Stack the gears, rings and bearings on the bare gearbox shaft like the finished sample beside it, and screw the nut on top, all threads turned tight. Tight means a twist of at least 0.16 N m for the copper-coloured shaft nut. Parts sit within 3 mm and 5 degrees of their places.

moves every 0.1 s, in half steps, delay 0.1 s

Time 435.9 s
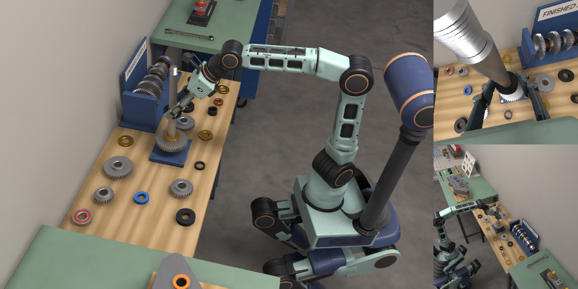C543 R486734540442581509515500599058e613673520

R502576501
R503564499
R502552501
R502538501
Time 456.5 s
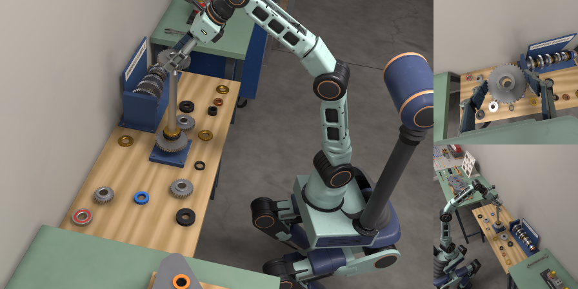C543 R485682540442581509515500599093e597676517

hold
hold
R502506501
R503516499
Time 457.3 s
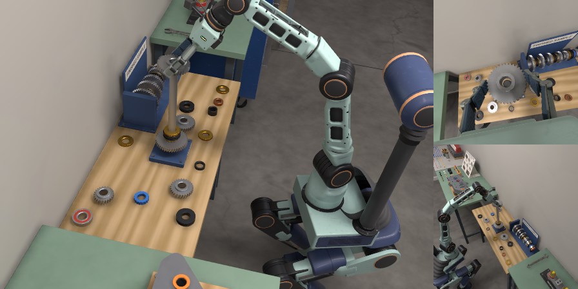C543 R485688540441581509515500599093e601675517

R502520501
R503520499
R503530499
R500540500
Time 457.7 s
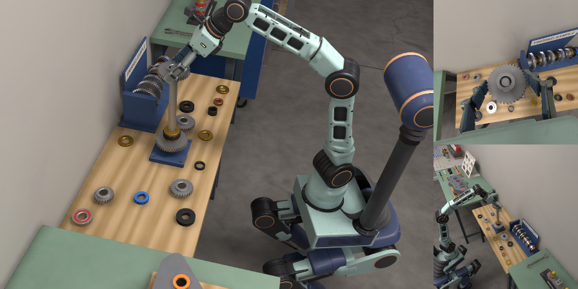C543 R486693540441581509515500599094e604674518

R502552501
R502568501
R502582501
R502590501
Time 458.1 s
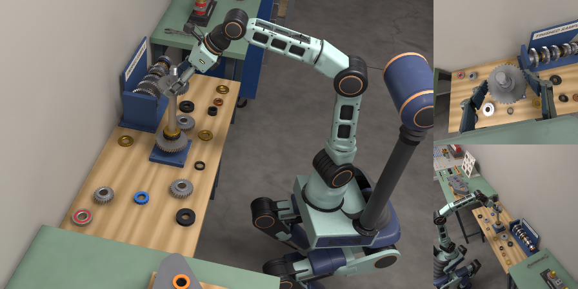C543 R485707540441580509515500599094e610673519

R503598499
R503596499
R503590499
R502584501
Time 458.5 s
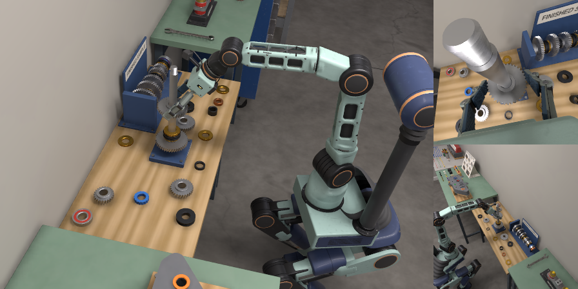C543 R485729540441580509515500599094e614673520

R502570501
R502554501
R504538500
R503524499
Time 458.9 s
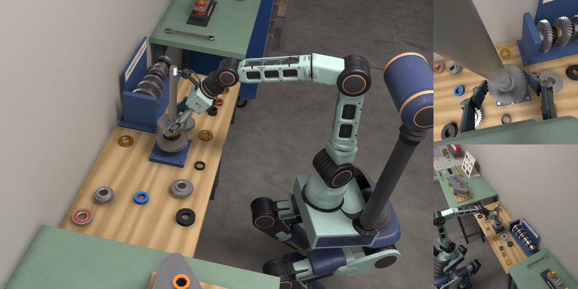C543 R485745540441580509515500599093e612673520

R503510499
hold
hold
R502504501501500498517
hold
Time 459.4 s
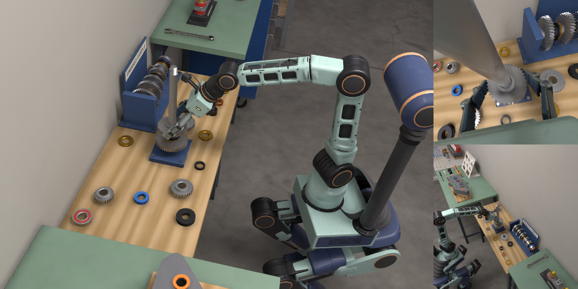C543 R485747540441580509515500599093e612673520

hold
R500500500
hold
hold
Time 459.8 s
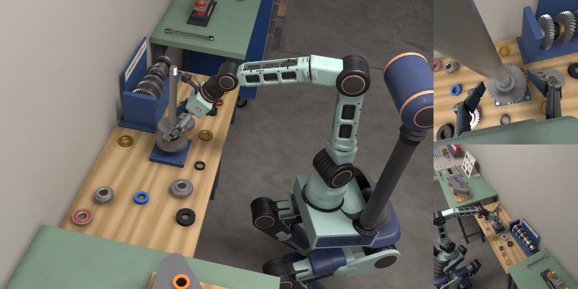C543 R486748540442581509515499599111e611673519

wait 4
R508490502
R521476503499500502500
R540470510e549498528
R555472520500502500500e562500541
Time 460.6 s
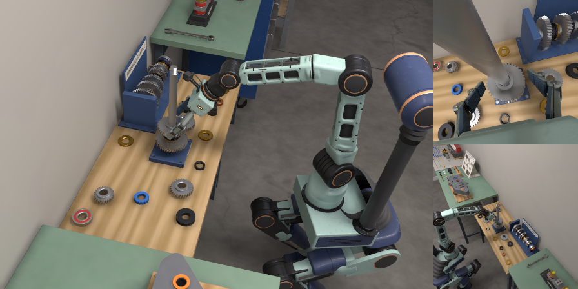C543 R489744541441580509515500599111e618673522

R566476534500510500500
R574482553500520500460
R572496572498526499460
R561512585499528497460
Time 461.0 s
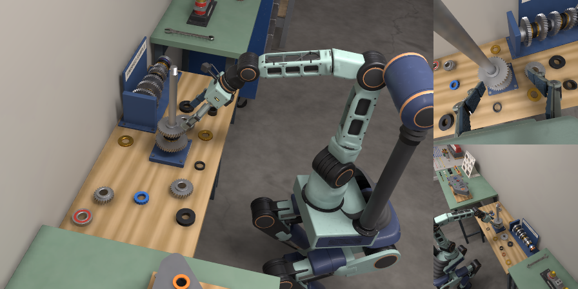C543 R502739548441580514523500597110e630673529

R549526592501532498460
R538532596501534498465
R533538598501534498500
R527538595501532498500e476496495
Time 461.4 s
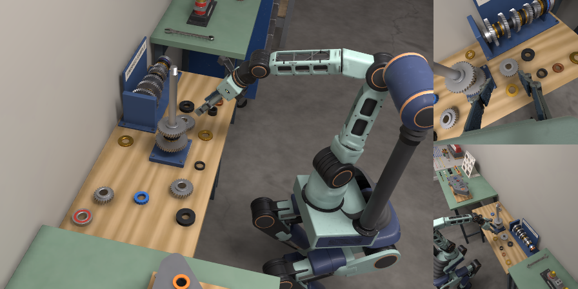C543 R513744568447580527545500589060e635674529

R525542592501530498500e468496498
R522542588500526500500
R518540573500520500500
R515538556503514499500
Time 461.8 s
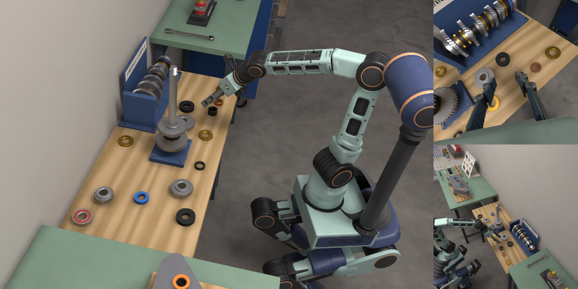C543 R519753588454581537563500577053e628673528

R510534538503508499500
R505526522
R502516510
hold
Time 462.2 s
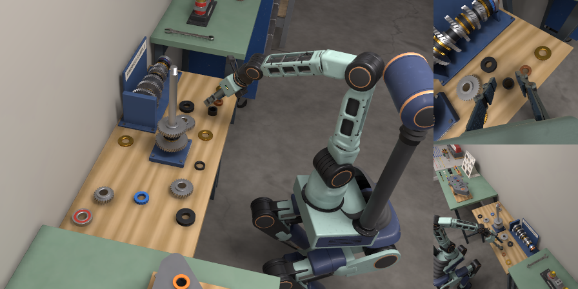C543 R521761598457581541569500573053e620673526

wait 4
R498500499
hold
hold
hold
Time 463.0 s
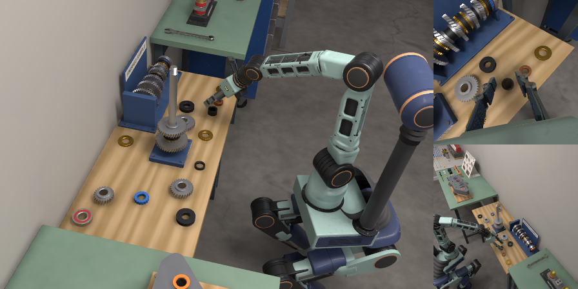C543 R521761598457581541568500573053e620673525

R501518498
R499536497
R498542499
R500538500
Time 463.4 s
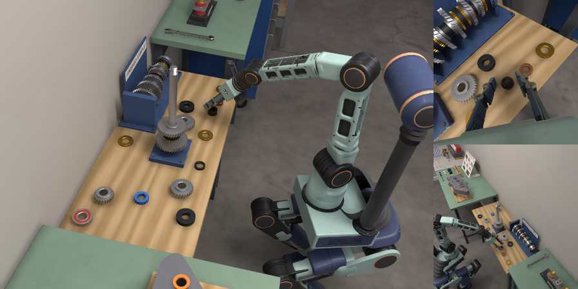C543 R521768598457581541568500573053e616673524

R502526501
R502518501
hold
R500502500
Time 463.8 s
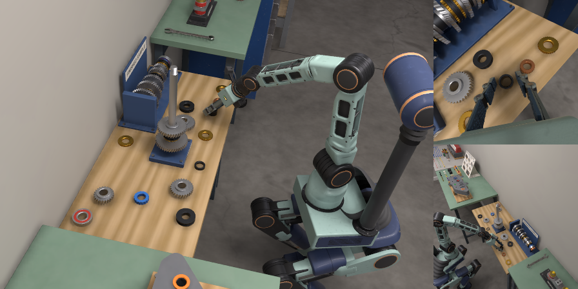C543 R521772598457581541568500573053e613673523

hold
R500500500500500500474
hold
hold
hold
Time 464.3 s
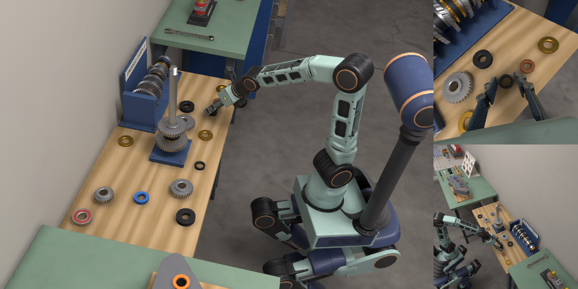C543 R521772598457581541568500573036e613673523

hold
hold
R499494497
R499482497
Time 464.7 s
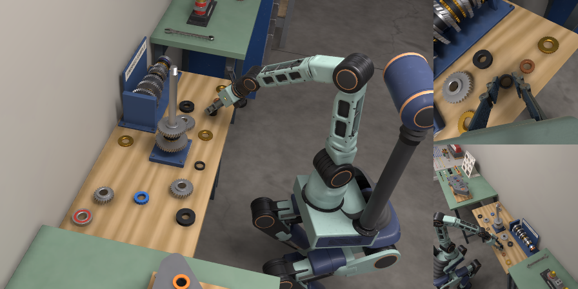C543 R521772598457581541569500573036e613673523

R496466494
R493452488500496500500
R488438479500494500500
R483426472499490502500
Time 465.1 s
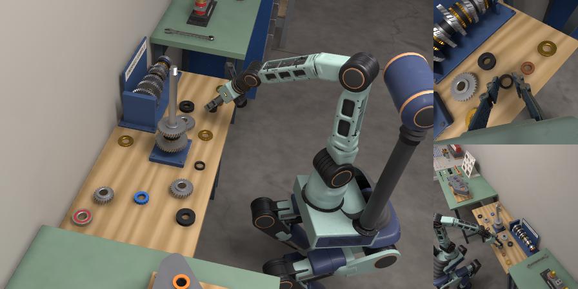C543 R520765596457581540568499574036e618673525

R481416466499488502500
R481414462500486500500
R478412458500484500500
R474408457500482500500
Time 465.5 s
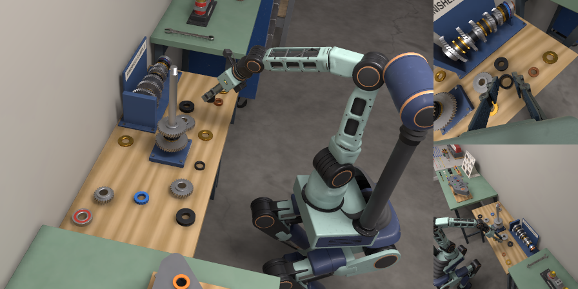C543 R517748589453580537561500579036e628673528

R474410457500482500500
R474410457500482500500
R474412457500482500500
R472414456500480500500
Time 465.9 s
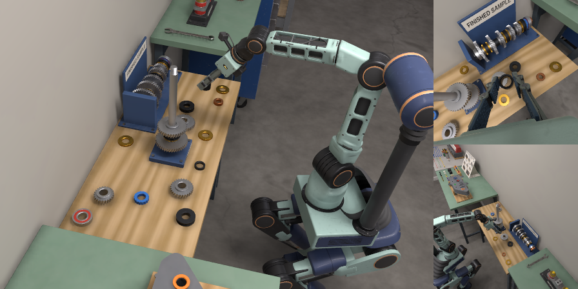C543 R511727579449581530550500587036e630673529

R473414454499480502500
R473414454499480502500
R472414451500482500500
R469414449500482500500
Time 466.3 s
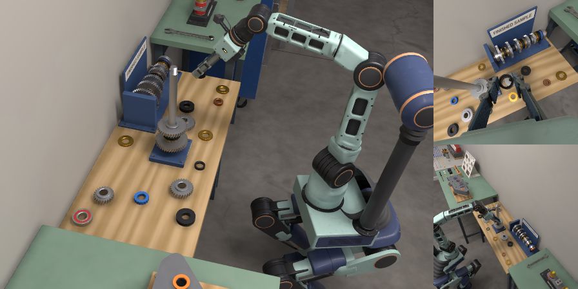C543 R505706568445581521535500594036e623673526

R466416446500482500500
R466420446499484502500
R462430442501486503500
R458444440501488503500
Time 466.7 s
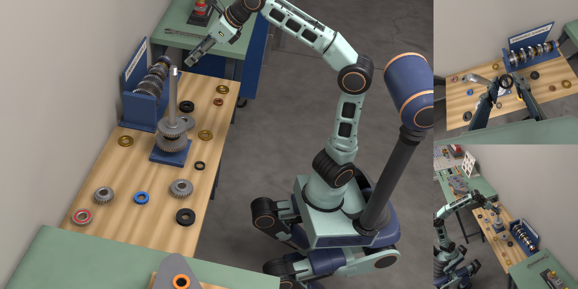C543 R499690557443581514524500597036e613673521

R456462439500490500500
R463478449500492500500
R467490458
R477500469
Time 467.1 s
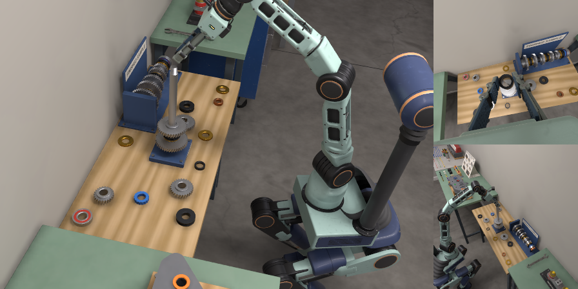C543 R490681544442581510516500599036e598676515

R486502482
R495500493
hold
hold
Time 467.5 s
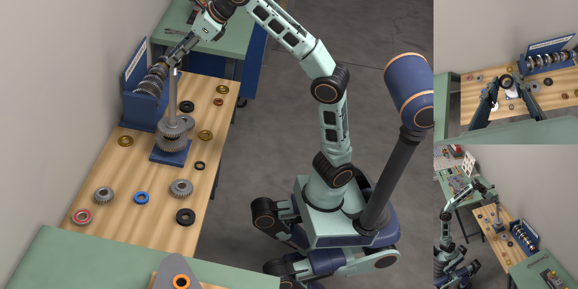C543 R486681540442581509515500599036e596676514

hold
R502508501
R501518503
R502524501
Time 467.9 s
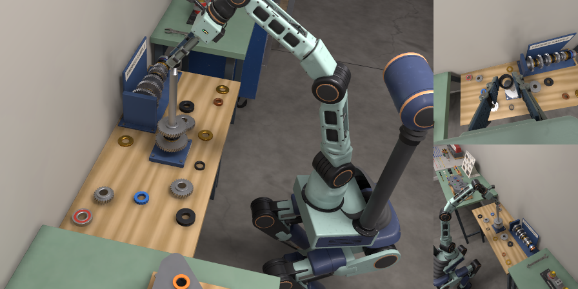C543 R486682540442581509515500599036e596676514

R500524500
R500524500
R500522500
R500524500
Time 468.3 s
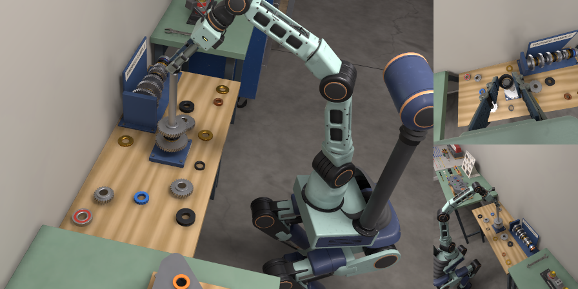C543 R486688540442581509515500599036e601675515

R502524501
R502530501
R500538500
R500550500
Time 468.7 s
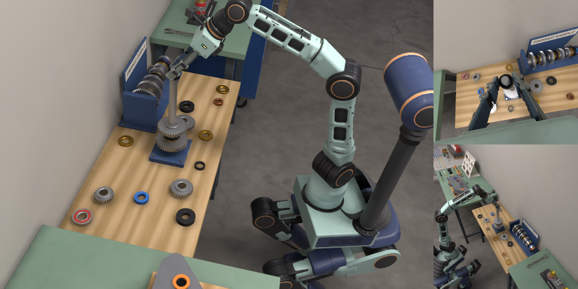C543 R486694540441581509515500599036e605674516

R500564500
R500574500
R500584500
R502588501
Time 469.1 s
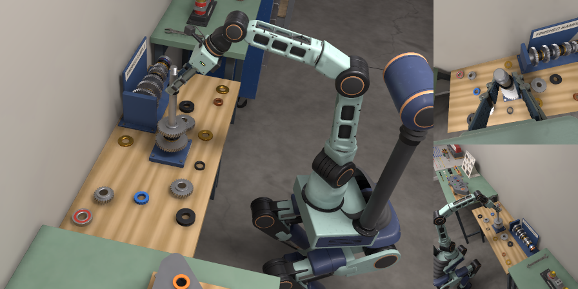C543 R486711540441580510516500599036e612673519

R502590501
R503584499
R502574501
R502562501
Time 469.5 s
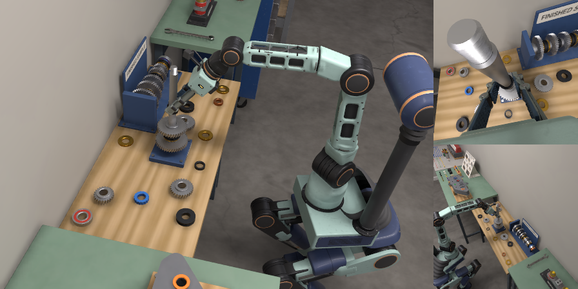C543 R486728540441580509515500599036e614673521

R500552500
R500536500
R500526500
R503512499
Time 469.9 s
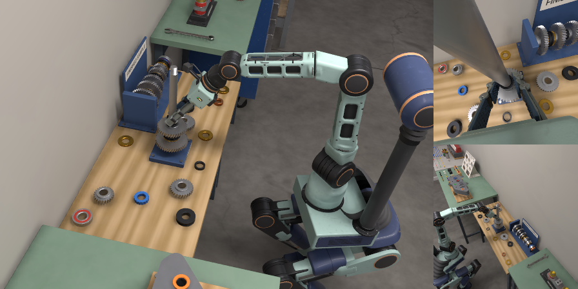C543 R486739540442581509516500599036e614673520

hold
hold
R500504500499500497515
hold
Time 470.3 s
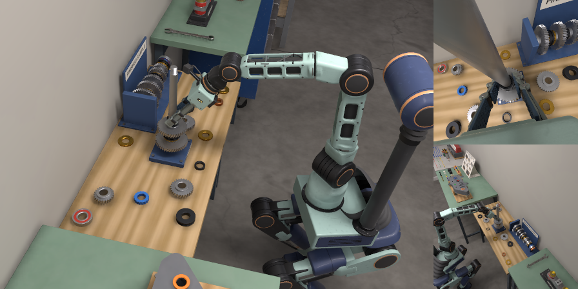C543 R486739540441580509516500599036e614673520

hold
hold
hold
hold
R506492501501500503540
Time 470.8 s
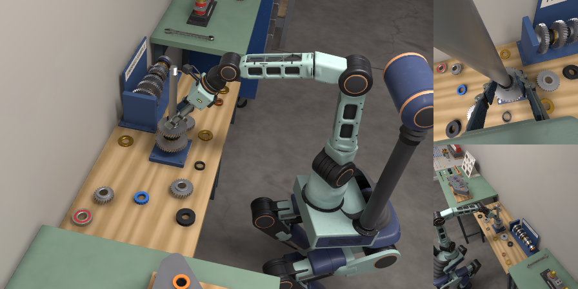C543 R486739540442581509516500599051e613673520

R515482501501500503540
R528478507500502500540
R541480515500506500540e544500539
R557486530500510500531
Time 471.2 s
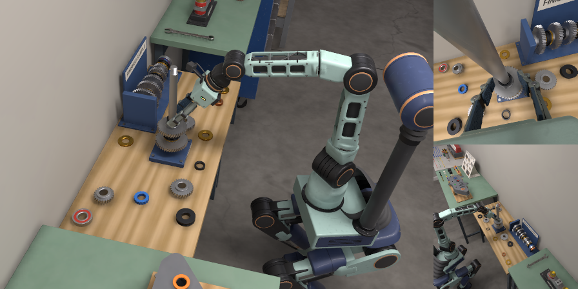C543 R489736540441580510516500599070e618673523

R566496543500514500500
R569508555500520500500
R569518564499524497500
R553530570499528497500
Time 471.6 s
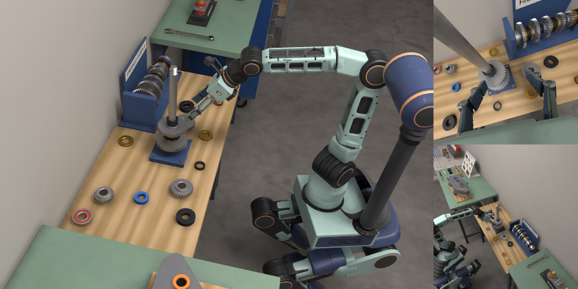C543 R503735550442580516527500596101e632674532

R526542575501530498500
R492548572501532498500
R458550560501532498500
R441552549501532498500
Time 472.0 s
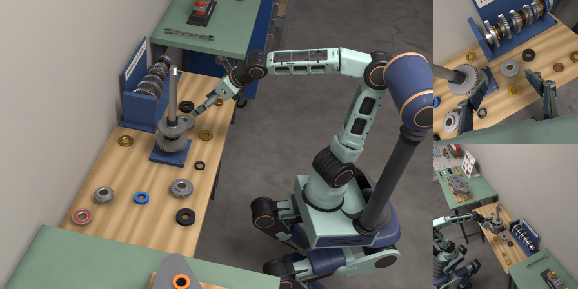C543 R509743565447580528548500588101e632673530

R439552539500528500500
R449550531502520501500
R462548524502514501500
R476540513
